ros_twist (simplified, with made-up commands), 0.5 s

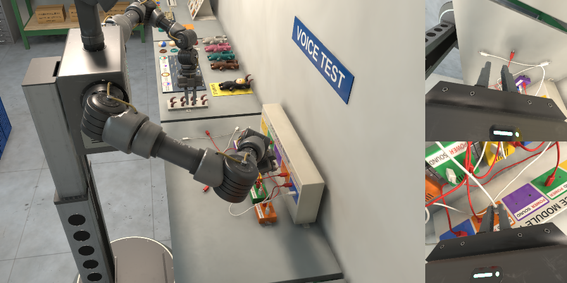R 626 -106 136, 57 29 -77, 4 92 38, 12. L 391 390 152, -2 -34 -94, 100 4 -3, 24. Base. Camera 181 -1137 1086, 16 78 -60, 98 -20 0

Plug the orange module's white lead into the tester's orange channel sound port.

right_twist: {linear: {x: 0.038, y: -0.001, z: 0.001}, angular: {x: 0.00, y: 0.00, z: 0.00}}
right_gripper: {position: 0.000}
left_twist: {linear: {x: 0.000, y: 0.000, z: 0.000}, angular: {x: 0.00, y: 0.00, z: 0.00}}
left_gripper: {position: 0.024}
cmd_vel: {linear: {x: 0.000, y: 0.000}, angular: {z: 0.000}}
